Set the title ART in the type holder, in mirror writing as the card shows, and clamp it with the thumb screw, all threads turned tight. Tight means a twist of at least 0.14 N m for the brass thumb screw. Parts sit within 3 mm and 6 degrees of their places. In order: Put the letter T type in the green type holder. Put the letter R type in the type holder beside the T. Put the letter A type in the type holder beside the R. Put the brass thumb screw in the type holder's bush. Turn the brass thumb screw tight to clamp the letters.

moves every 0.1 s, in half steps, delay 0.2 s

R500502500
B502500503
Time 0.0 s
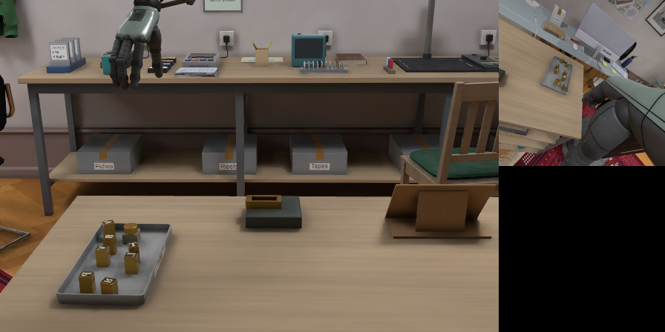C520 R438569599501600500468500405115t519487648i527625649m505626650r484626645e374492584

B507500512
B514500525
R502504502 B520501537
R504504504 B525501546
B529501552
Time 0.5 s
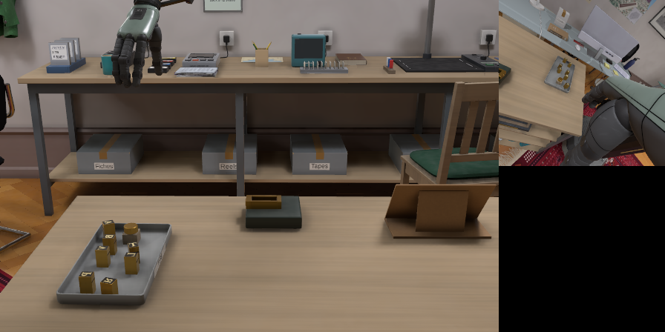C520 R438568606501600500472501404115t519487648i527625649m505626650r484626645e375492586

B532502557
B533502560
B533502557
B530502553
B527501548
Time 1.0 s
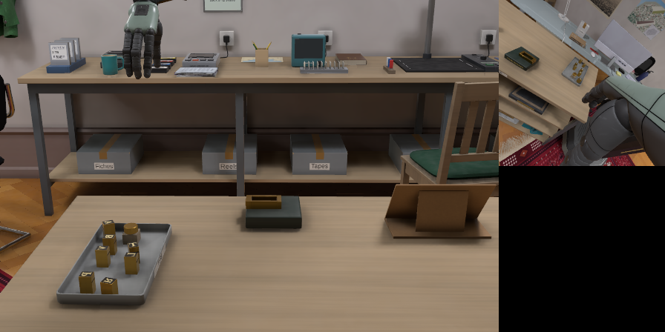C520 R436568634501600500494500400115t519487648i527625649m505626650r484626645e377493601

B522501538
B516501529
B509500518
R501500498
hold
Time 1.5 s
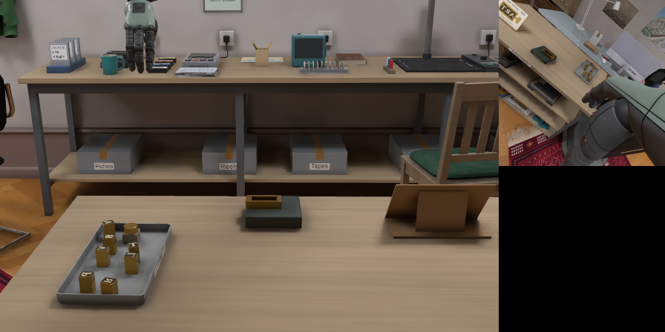C520 R430569654500600500509500400115t519487648i527625649m505626650r484626645e378493613

hold
R500502500
hold
hold
hold
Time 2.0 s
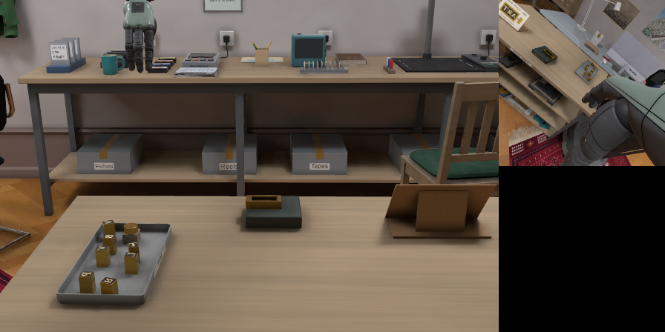C520 R430568654501600500509500400115t519487648i527625649m505626650r484626645e378492614

hold
R500508500
R500522500e502510501
R502538501e500526500
R502548501e500542500
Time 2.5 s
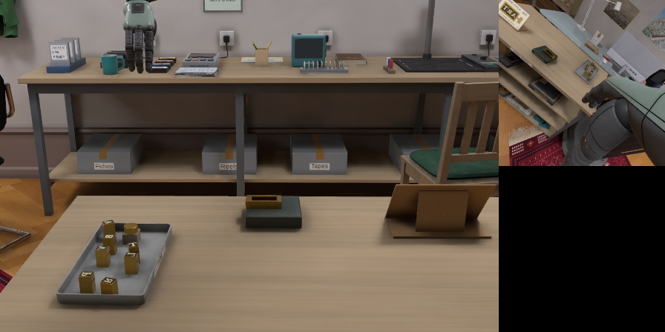C520 R430571654501600500509500400115t519487648i527625649m505626650r484626645e378494614

R502548501e500548500
R500546500e500542500
R500540500e500532500
R499534502e499524502
R499534502e499526502
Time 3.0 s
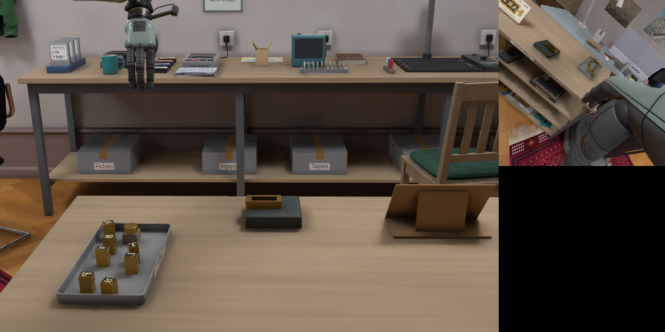C520 R430582654500600500509500400115t519487648i527625649m505626650r484626645e378505614

R501534503e500524500
R502534501e502520501
R502524501e502508501
Re500496500
hold
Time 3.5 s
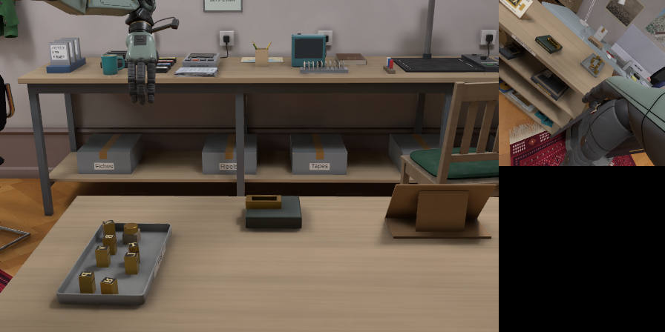C520 R430591654500600500509500400115t519487648i527625649m505626650r484626645e378514614

hold
hold
R500504500
hold
Ri498500500m500489500r500496501
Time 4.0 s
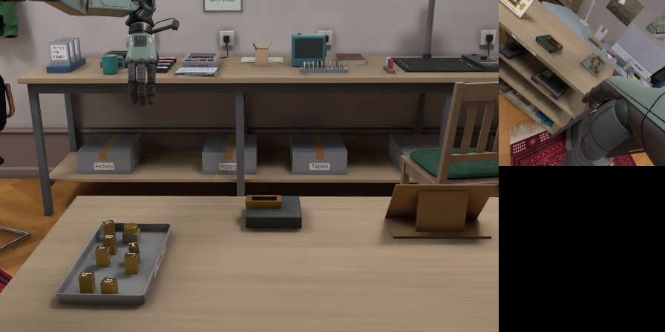C520 R430591654501600500509500400115t519487648i527625649m505626650r484626645e378515614

Ri496500500m500459491r500473498
Ri494500499m501436465r501433476
Ri494500499m503445447r502432446
Ri497501500m501472457r503459441
Ri498501500m501493477r502490462
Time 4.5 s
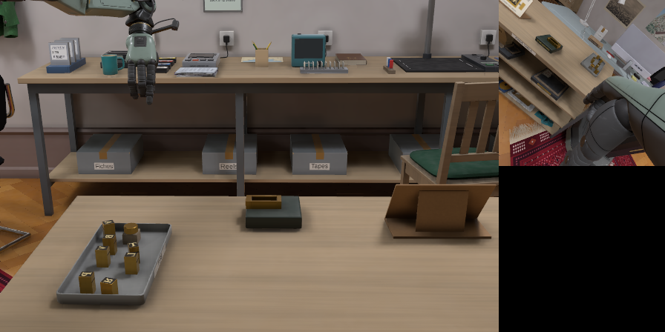C520 R430591654500600500509500400090t519487648i523624649m507568626r484572632e378514614

Rm501499490
Rr500500495
Rr500500498
R502502501
R504504501500498500500
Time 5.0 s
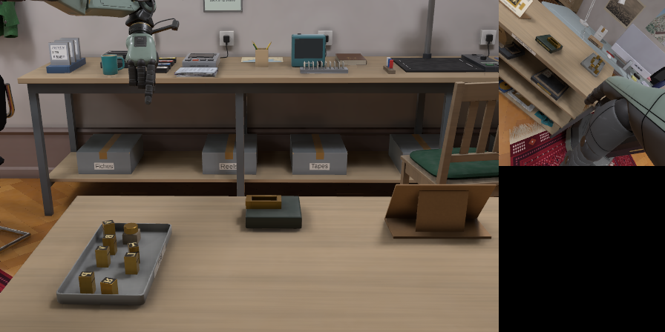C520 R430591654500600500509500400083t520487647i520625648m508553590r487548580e378514614

R508504501501496503500
R513506500501494503500
R515506499501492503500
R518508498501492503500
R524506498503490503500
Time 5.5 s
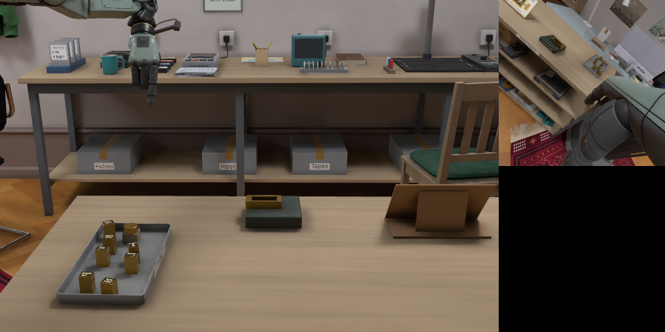C520 R432592654499600501513501401083t519487647i520625648m508553589r487549580e378517613

R527508497503488503500
R527508497503486503500e510510495
R529510496503484503500e511522493
R532508493502482505500e511526487
R534508489501482504500e511528483
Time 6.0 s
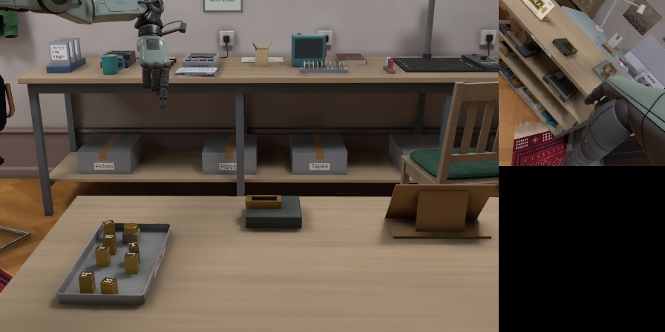C520 R438593653495600503524504403083t519487647i520625648m508553589r487549580e381521611

R536508488501480503500
R537508486501478504500
R537508481501478504500
R536506477501478504500
R535506472499478504500
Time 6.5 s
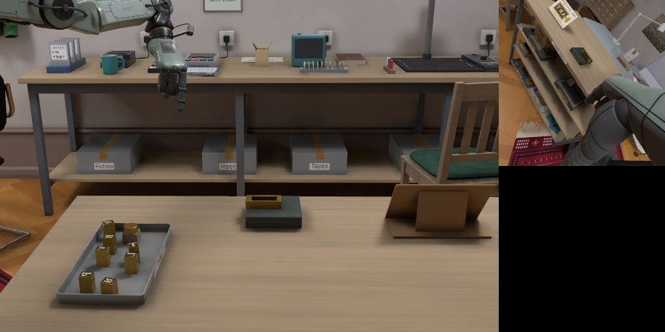C520 R448594649490599502542506409083t520487647i520625648m508553589r487549580e384530607

R536504471499476504500
R534506465497476503500
R533504461495476502500
R532502458495476502500
R530500453495476502500
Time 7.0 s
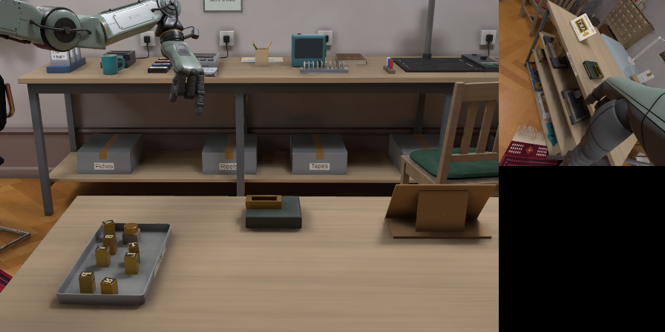C520 R457595641485599498561507421083t519487647i520625648m508553589r487549580e386542600

R527500450495476502500
R523498449492476504500
R520498445490476503500
R517496442490476503500
R514496439489478502500
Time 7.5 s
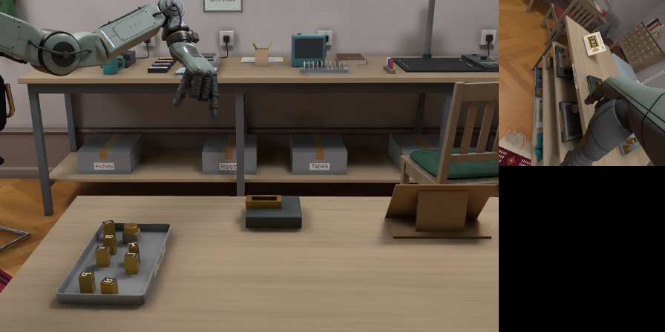C520 R465594627484598488578505437083t519487647i520625648m508553589r487549580e387554592

R511496440489480502500
R509496439489480502500
R505494438489480502500
R503492437489482502500
R501492439486484503500
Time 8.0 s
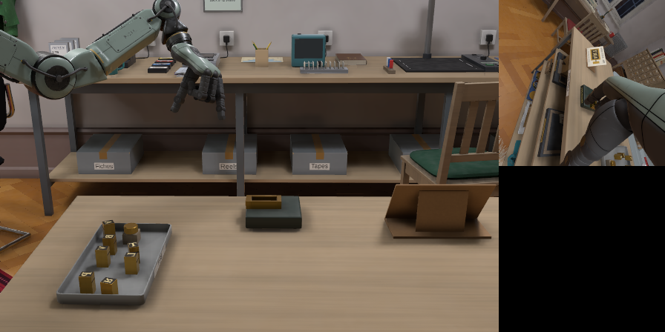C520 R468592610485596475589502455083t519487647i520625648m508553589r487549580e386566582

R498494442486484503500
R494494445487486502500
R494492447489486502500
R493492449488488504500
R492492450488490504500
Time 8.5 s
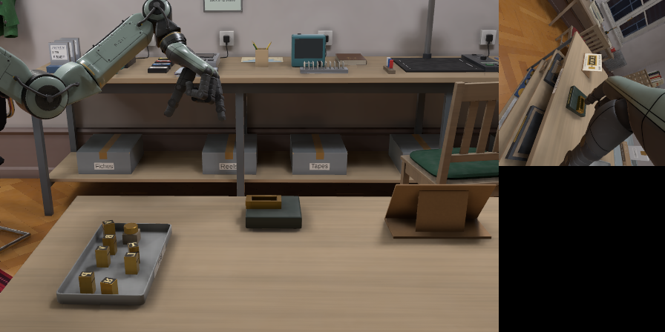C520 R467589593488592462595499469083t519487647i520625648m508553589r487549580e383575574

R492494457490490503500
R491494461490492503500
R491496465490494503500
R492496469493494502500
R492498474493496502500
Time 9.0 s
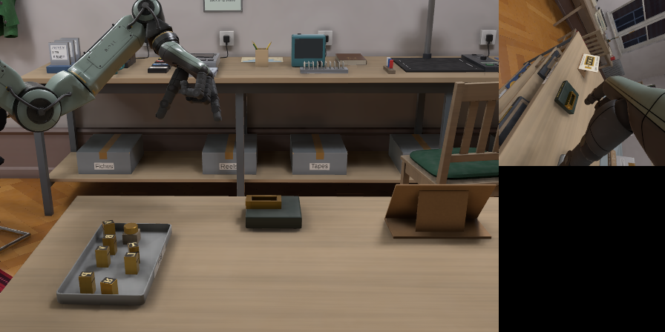C520 R465587580490588453598500478083t519487647i520625648m508553589r487549580e381581568

R495498479495496502500
R497498486496498501500
R497500490
R498502495
R499502497499498502500
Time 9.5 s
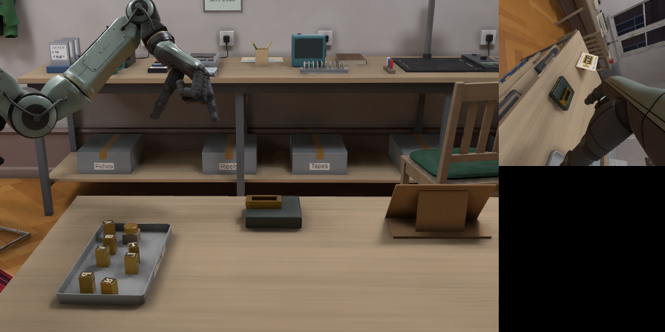C520 R464585574491585448598500482083t519487647i520625648m508553589r487549580e379583565

hold
R500502500500500500500
hold
R499502491t500503501i500493502
R494506468500496500500t500506501i500489501
R489508443500492500500t500509501i500487501
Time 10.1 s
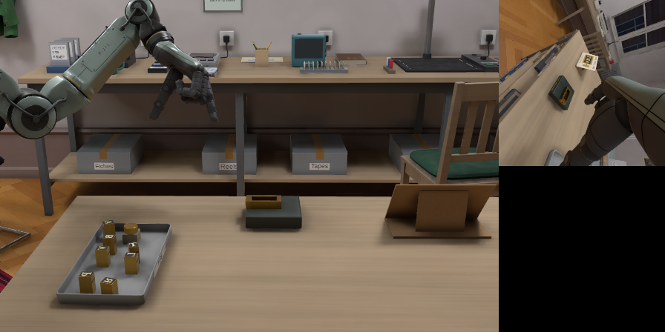C520 R464585573491585448598500483083t520487647i520625648m508553589r487549580e379584565

R484510422502488501500t500510500i500490500
R480512408503484499500t500510500i500491500
R480512403503482499500t500510500i500490500
R478512401502480501500t500510500i500489500
R478514401502478501500t500511500i500495500
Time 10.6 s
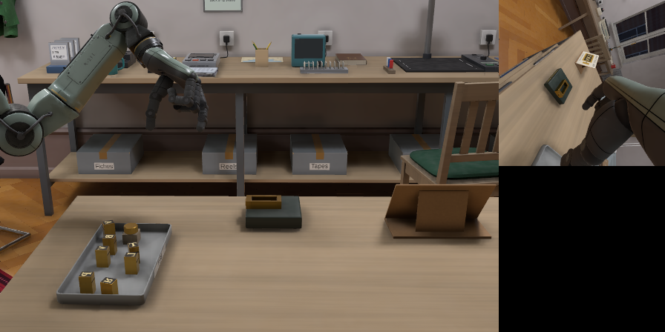C520 R460587556496585448600500492061t520500649i520607650m508553589r487549580e373592554

R478514401502478501500t500511500i500495500
R478512401502478501500t500501500
R478512401500476500500t500509500i500485499m500500498r500500498
R479514399502476501500t500501500i500499500m499500500r500499500
R480514401502476501500t500502500i499500500m500500501r500500501
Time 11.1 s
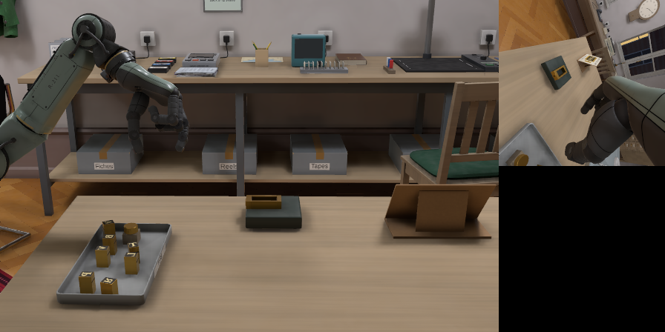C520 R455590529507587451599500513041t520515649i520596650m508553589r487549580e363600536

R480512403502478501500i500506500r500500501
R480512403502478501500t500501500i500502500
R480512401502480501500
R482514404502482501500
R483512413500486500500
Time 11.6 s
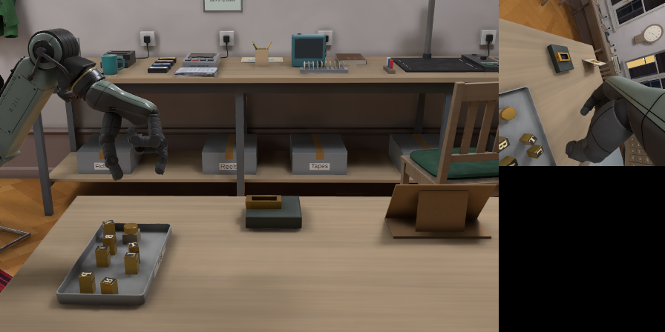C520 R450593502517588455593500536037t520517649i520594650m508553590r487548580e354604523

R485510424499490502500
R487510442499492502500
R492506459500494500500
R497504480
hold
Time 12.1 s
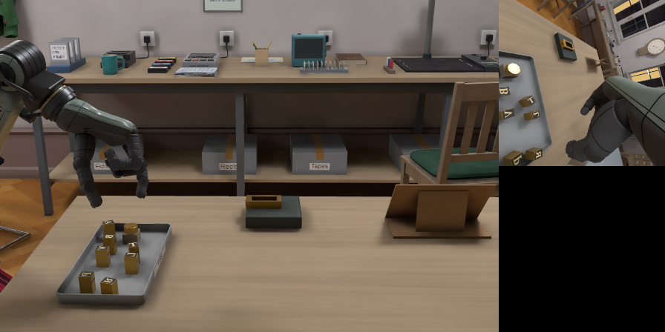C520 R445596479523588459587500548037t520518649i520594650m508553590r487548580e352603512

hold
hold
hold
hold
R500504500
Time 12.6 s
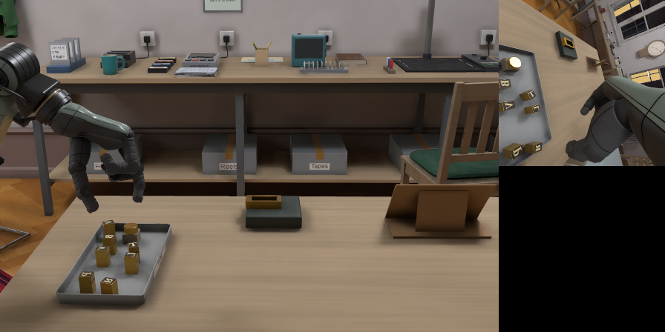C520 R445596477523588459587500549037t520518649i520594650m508553590r487548580e352603512

hold
hold
R500522517494504498500t500501500
R502542537486506493500t500504500i500496500
R501552549479508488500t500508500i500493500
R501556551473510486500t500510500i500490500
